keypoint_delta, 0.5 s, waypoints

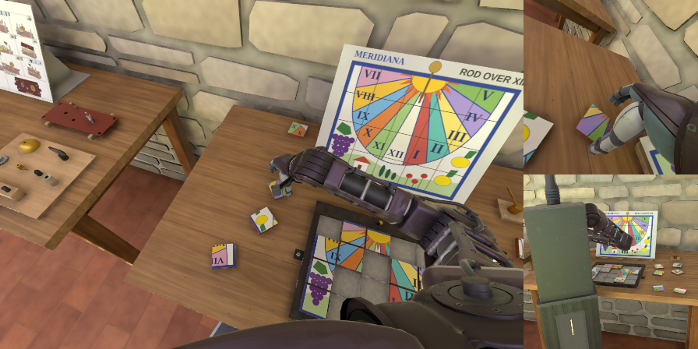R 52 545 351, 0 100 0, -39 0 92, 75, tips 12 -4 104, 20 82 105, 5 83 105, -8 33 55, -18 33 50. Base. Camera 1433, 0 83 56, 100 0 0

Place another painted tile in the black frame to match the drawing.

R500524498495500513506499491t500506500i500492500m500495500r500500500l500500500 B500500500
